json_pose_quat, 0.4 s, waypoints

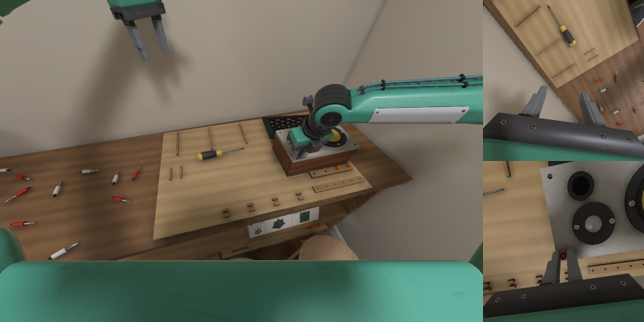R 495 -189 134, 20 5 -98, 25 -97 0, 12. L 647 238 386, 0 0 -100, -87 50 0, 58. Base. Head 0 50. Camera 131 0 538, 63 0 -77, 0 -100 0
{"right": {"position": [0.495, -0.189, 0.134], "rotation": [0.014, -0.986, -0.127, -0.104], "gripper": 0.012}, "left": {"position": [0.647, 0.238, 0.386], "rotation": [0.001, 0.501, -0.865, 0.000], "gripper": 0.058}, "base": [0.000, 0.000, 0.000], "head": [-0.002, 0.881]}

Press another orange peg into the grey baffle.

{"right": {"position": [0.495, -0.189, 0.117], "rotation": [0.014, -0.987, -0.127, -0.101], "gripper": 0.000}}
